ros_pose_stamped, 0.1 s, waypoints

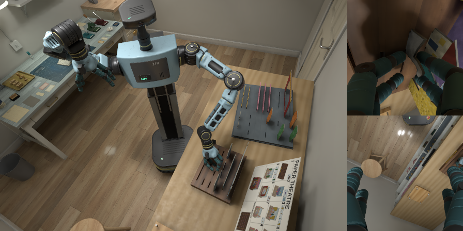R 367 -186 630, 0 0 -100, 0 100 0, 112, tips 19 -66 131, 19 66 131, -19 66 131, -19 -66 131. L 547 273 56, 51 17 -84, 36 85 39, 13, tips 19 23 131, 19 -7 131, -19 -10 131, -19 23 131. Base. Camera 998 146 1162, -61 -5 -79, 8 99 -13
right_pose: {position: {x: 0.3669, y: -0.1855, z: 0.6298}, orientation: {x: 0.000, y: -1.000, z: -0.001, w: 0.001}}
right_gripper: {position: 0.1117}
right_thumb: {thumb_x: 0.0186, thumb_y: -0.0659, thumb_z: 0.1312}
right_index: {index_x: 0.0186, index_y: 0.0657, index_z: 0.1312}
right_middle: {middle_x: -0.0186, middle_y: 0.0657, middle_z: 0.1312}
right_ring: {ring_x: -0.0186, ring_y: -0.0657, ring_z: 0.1312}
left_pose: {position: {x: 0.5466, y: 0.2726, z: 0.0559}, orientation: {x: 0.231, y: 0.932, z: 0.151, w: 0.235}}
left_gripper: {position: 0.0132}
left_thumb: {thumb_x: 0.0186, thumb_y: 0.0227, thumb_z: 0.1313}
left_index: {index_x: 0.0186, index_y: -0.0067, index_z: 0.1309}
left_middle: {middle_x: -0.0186, middle_y: -0.0096, middle_z: 0.1313}
left_ring: {ring_x: -0.0186, ring_y: 0.0225, ring_z: 0.1311}
base: {forward: 0.0000, left: 0.0000, turn_left: 0.000}

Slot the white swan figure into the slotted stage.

right_pose: {position: {x: 0.3668, y: -0.1850, z: 0.6298}, orientation: {x: 0.000, y: -1.000, z: -0.001, w: 0.000}}
left_pose: {position: {x: 0.5468, y: 0.2727, z: 0.0553}, orientation: {x: 0.235, y: 0.930, z: 0.152, w: 0.240}}
left_gripper: {position: 0.0182}
left_index: {index_x: 0.0186, index_y: -0.0122, index_z: 0.1329}
left_middle: {middle_x: -0.0186, middle_y: -0.0100, middle_z: 0.1310}
left_ring: {ring_x: -0.0186, ring_y: 0.0221, ring_z: 0.1311}
base: {forward: -0.0001, left: 0.0000, turn_left: -0.001}
